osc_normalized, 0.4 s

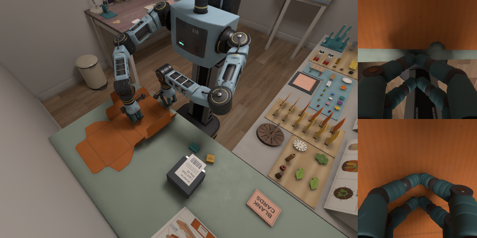R 519 -14 17, 1 10 -100, 2 100 10, 0, tips 18 -3 129, 19 8 131, -19 7 131, -19 -4 129. L 314 29 17, -5 0 -100, -4 -100 0, 0, tips 18 4 131, 19 -9 131, -19 -7 131, -19 6 131. Base. Camera 752 515 752, -43 -40 -81, -68 73 0

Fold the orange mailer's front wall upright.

[0.001, 0.000, 0.031, 0.000, 0.000, 0.000, 1.00, 0.002, -0.005, 0.006, 0.000, 0.011, 0.008, 0.000, 0.007, 0.011, 0.000, -0.013, 0.006, 0.001, 0.001, -0.005, 0.000, 0.000, 0.000, 1.00, 0.000, -0.024, -0.008, 0.000, 0.032, -0.015, 0.000, 0.027, -0.013, 0.000, -0.027, -0.013, 0.000, 0.000, 0.000]
